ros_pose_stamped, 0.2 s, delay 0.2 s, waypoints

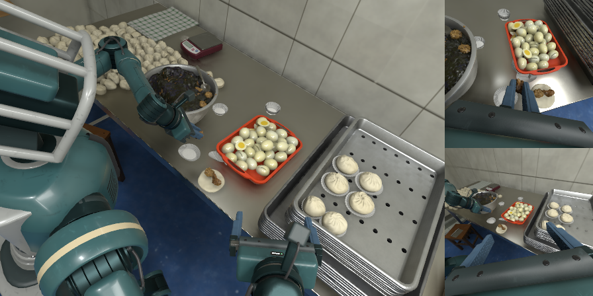R 330 -348 1183, 65 61 -45, 74 -66 17, 110. L 443 67 962, 68 -8 -73, -18 -98 -5, 14. Base. Camera 74 -453 1651, 44 47 -76, 82 -57 12
right_pose: {position: {x: 0.3300, y: -0.3481, z: 1.1828}, orientation: {x: -0.757, y: -0.388, z: -0.505, w: 0.146}}
right_gripper: {position: 0.1100}
left_pose: {position: {x: 0.4433, y: 0.0671, z: 0.9624}, orientation: {x: 0.926, y: -0.094, z: 0.366, w: 0.008}}
left_gripper: {position: 0.0140}
base: {forward: 0.0000, left: 0.0000, turn_left: 0.000}

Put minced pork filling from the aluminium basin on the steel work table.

right_pose: {position: {x: 0.3300, y: -0.3481, z: 1.1832}, orientation: {x: -0.756, y: -0.388, z: -0.505, w: 0.147}}
left_pose: {position: {x: 0.3946, y: -0.0208, z: 0.8924}, orientation: {x: 0.928, y: -0.069, z: 0.366, w: 0.011}}
left_gripper: {position: 0.0138}
base: {forward: -0.0002, left: -0.0003, turn_left: 0.000}
